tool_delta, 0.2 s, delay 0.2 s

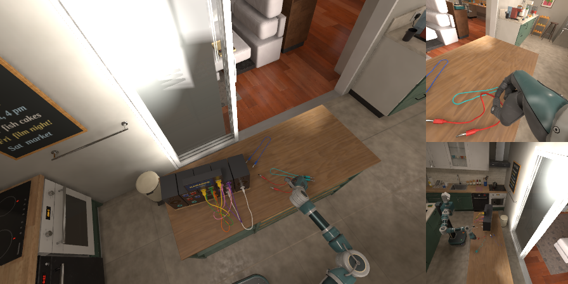R 323 1213 428, -25 88 40, 81 -4 58, 0, tips 18 38 107, 19 52 108, 6 44 65, -10 42 58, -22 41 52. Base. Camera 2213, -12 84 53, 99 14 0

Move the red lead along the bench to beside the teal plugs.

R427534541503485501500t501505497i502495496m500500500r500500499l500500500 B500500500
